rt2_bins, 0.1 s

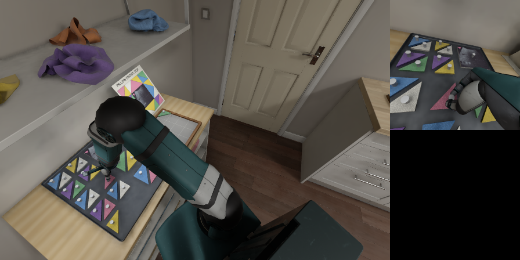R 514 305 31, -22 31 -92, 97 -2 -24, 3, tips 15 33 124, 16 59 126, 7 44 72. Base. Camera 4 129 769, 54 -37 -76, -56 -83 0

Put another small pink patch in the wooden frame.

0 128 126 137 128 128 128 254 128 128 128 128 128 128 128 128 128 128 128 128
